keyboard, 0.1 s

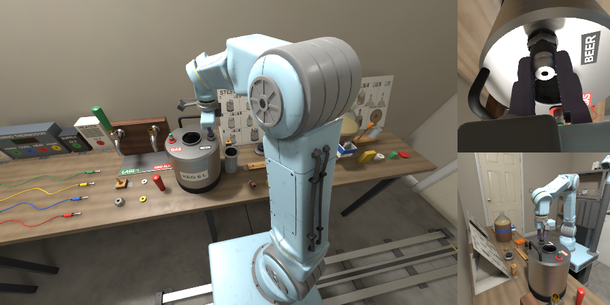R -67 367 463, 1 100 0, 6 0 -100, 18. Camera 633, 0 73 68, 100 0 0

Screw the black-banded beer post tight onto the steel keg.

> d1 s1 e9 x18
